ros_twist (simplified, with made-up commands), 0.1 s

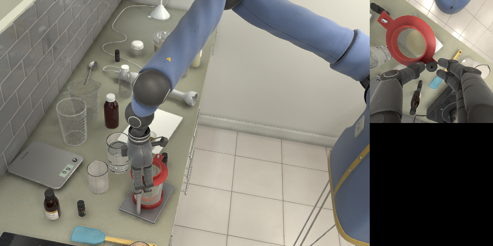R 762 123 1081, 0 1 -100, -49 87 1, 28, tips 0 -26 177, 15 24 178, -15 24 178. Base. Camera 559 892 2022, 8 -75 -66, -98 -18 8

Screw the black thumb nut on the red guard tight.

twist: {linear: {x: 0.008, y: 0.000, z: -0.001}, angular: {x: 0.01, y: 0.01, z: 1.74}}
gripper: {position: 0.023}
thumb: {thumb_x: 0.000, thumb_y: 0.053, thumb_z: -0.001}
index: {index_x: 0.000, index_y: -0.041, index_z: 0.001}
middle: {middle_x: 0.000, middle_y: -0.048, middle_z: 0.003}
cmd_vel: {linear: {x: 0.000, y: 0.000}, angular: {z: 0.00}}
